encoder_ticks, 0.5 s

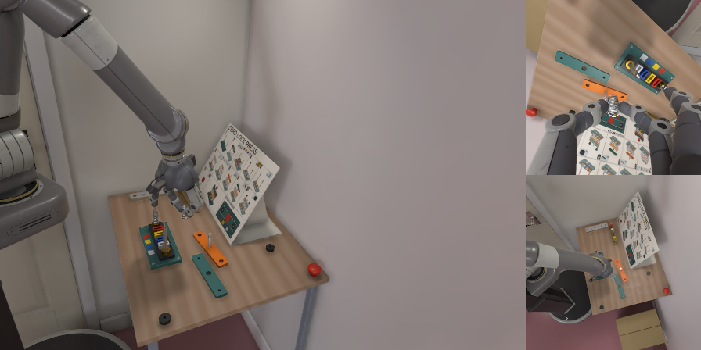R joints 85 15 39 131 -8 35 -147, 373 -280 984, 21 3 -98, 0 100 4, 15, tips 0 -20 175, 30 94 176, 0 18 177, -30 94 177. Torso joints 788. Base. Camera -228 -884 1543, 77 45 -46, 54 -84 9
3015,2218,2495,3540,1962,2450,376,15,0,-20,175,30,94,176,0,18,177,-30,94,177,788,0,0,2048

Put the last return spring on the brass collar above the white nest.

3035,2160,2532,3648,2043,2392,359,0,0,-12,172,30,94,176,0,5,172,-30,94,177,788,0,0,2048
